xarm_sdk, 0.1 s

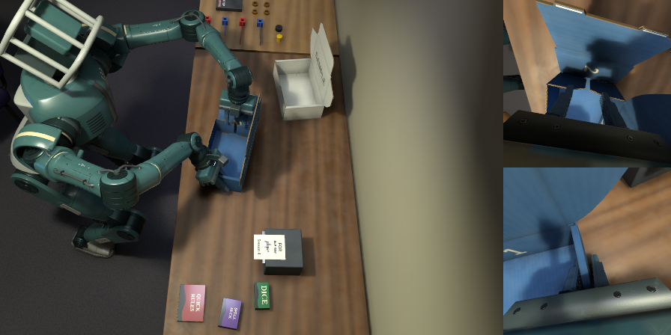R 541 -109 27, 56 -11 -82, -7 -99 8, 18. L 528 112 80, -2 -4 -100, 100 -2 -2, 50. Base. Camera 679 -853 1374, -4 52 -85, 98 18 6
right.set_servo_cartesian([541.3, -109.0, 26.9, 174.3, -34.6, -1.0])
right.set_gripper_position(139)
left.set_servo_cartesian([527.7, 112.0, 79.6, -178.8, 2.6, 88.7])
left.set_gripper_position(384)
base.move(0.0, 0.0, 0.0)

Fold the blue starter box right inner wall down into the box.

right.set_servo_cartesian([543.4, -110.0, 10.0, 173.9, -34.1, -0.9])
right.set_gripper_position(138)
left.set_servo_cartesian([530.3, 113.6, 62.0, -177.5, 2.3, 89.0])
left.set_gripper_position(395)
base.move(0.1, 0.1, 0.0)
